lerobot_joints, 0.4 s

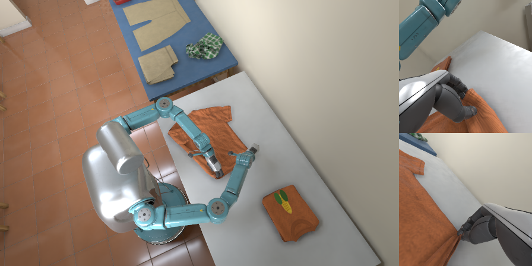R joints 97 29 -94 67 -106 40 -153, 717 -143 826, 5 11 -99, 94 33 9, 0, tips 10 45 124, 21 46 124, 5 53 127. L joints 97 8 -96 86 89 -40 1, 481 -137 832, -6 -10 -99, -22 97 -9, 28, tips 16 -25 124, 21 -69 125, 4 -68 125. Torso joints 193. Base. Camera 347 -535 2118, 12 46 -88, 87 -47 -12
{"right_j1.pos": 96.6, "right_j2.pos": 28.8, "right_j3.pos": -94.1, "right_j4.pos": 66.6, "right_j5.pos": -106.0, "right_j6.pos": 39.8, "right_j7.pos": -152.8, "right_grip.pos": 0, "right_thumb_x.pos": 10.2, "right_thumb_y.pos": 44.8, "right_thumb_z.pos": 123.8, "right_index_x.pos": 21.0, "right_index_y.pos": 45.6, "right_index_z.pos": 124.0, "right_middle_x.pos": 5.2, "right_middle_y.pos": 53.0, "right_middle_z.pos": 126.8, "left_j1.pos": 97.4, "left_j2.pos": 7.7, "left_j3.pos": -96.4, "left_j4.pos": 85.8, "left_j5.pos": 88.9, "left_j6.pos": -40.4, "left_j7.pos": 0.7, "left_grip.pos": 30, "left_thumb_x.pos": 15.7, "left_thumb_y.pos": -25.1, "left_thumb_z.pos": 124.3, "left_index_x.pos": 20.9, "left_index_y.pos": -68.7, "left_index_z.pos": 125.3, "left_middle_x.pos": 4.1, "left_middle_y.pos": -68.4, "left_middle_z.pos": 125.4, "t1.pos": 193.2, "forward.pos": 0.0, "left.pos": 0.0, "turn_left.pos": 0.0}

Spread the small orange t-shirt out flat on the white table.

{"right_j1.pos": 96.9, "right_j2.pos": 29.0, "right_j3.pos": -94.1, "right_j4.pos": 66.9, "right_j5.pos": -106.1, "right_j6.pos": 40.0, "right_j7.pos": -152.5, "right_grip.pos": 0, "right_thumb_x.pos": 20.6, "right_thumb_y.pos": 81.2, "right_thumb_z.pos": 102.7, "right_index_x.pos": 17.3, "right_index_y.pos": 23.2, "right_index_z.pos": 111.2, "right_middle_x.pos": 5.2, "right_middle_y.pos": 36.4, "right_middle_z.pos": 117.9, "left_j1.pos": 99.0, "left_j2.pos": 7.7, "left_j3.pos": -96.9, "left_j4.pos": 86.3, "left_j5.pos": 90.0, "left_j6.pos": -40.2, "left_j7.pos": 1.1, "left_grip.pos": 28, "left_thumb_x.pos": 14.6, "left_thumb_y.pos": -25.9, "left_thumb_z.pos": 124.3, "left_index_x.pos": 21.0, "left_index_y.pos": -67.4, "left_index_z.pos": 125.6, "left_middle_x.pos": 3.7, "left_middle_y.pos": -68.5, "left_middle_z.pos": 125.3, "t1.pos": 191.9, "forward.pos": 0.0, "left.pos": 0.0, "turn_left.pos": 0.0}
